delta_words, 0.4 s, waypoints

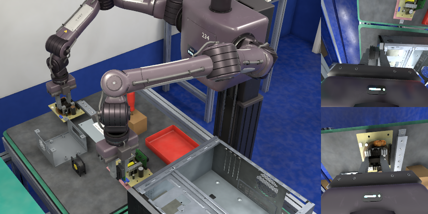R -383 1110 1460, 1 100 1, 78 -1 62, 33. L -103 908 885, 0 100 0, 79 0 62, 28. Base. Camera 1183, 1 61 79, 100 -2 0

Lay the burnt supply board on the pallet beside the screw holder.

R down 40 away 2 tipaway 0 close 16 L right 0 tipaway 0 close 12 B500500500
